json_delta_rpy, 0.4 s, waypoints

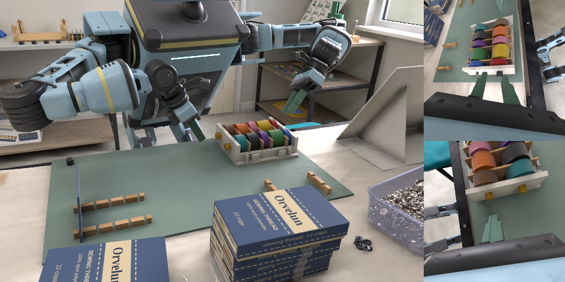R 387 -90 50, 8 49 -87, 99 -16 0, 0. L 431 188 99, 13 -68 -72, -87 27 -42, 32. Base. Camera 1150 -496 454, -78 45 -44, 49 87 2

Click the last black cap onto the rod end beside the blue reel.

{"right": {"position": {"x": -0.1, "y": 0.0, "z": -0.8}}, "left": {"position": {"x": 1.6, "y": 1.5, "z": 7.6}, "rotation": {"roll": 2.4, "pitch": -0.2, "yaw": -1.5}}, "base": {"forward": 0.0, "left": 0.1, "turn_left": 0.0}}
